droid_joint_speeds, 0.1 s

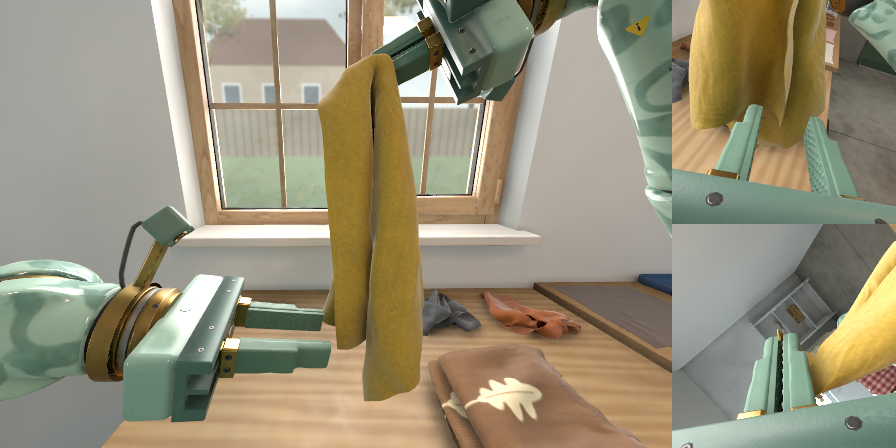R joints 131 22 -38 82 136 -98 -35, 534 -25 1260, 24 89 -39, -47 -25 -85, 2. L joints 116 58 -72 136 -86 30 -3, 461 22 1024, 20 -96 -22, -98 -20 0, 34. Torso joints 102. Base. Head 0 14. Camera 281 0 1179, 97 0 -25, 0 -100 0

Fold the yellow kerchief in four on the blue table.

[0.00, 0.00, 0.00, 0.00, 0.00, 0.00, 0.00, 1.00, 0.09, -0.27, -0.22, -0.12, -0.41, -0.12, 0.39, 0.69, 0.001, 0.000, 0.000, 0.00, 0.00, 0.00]
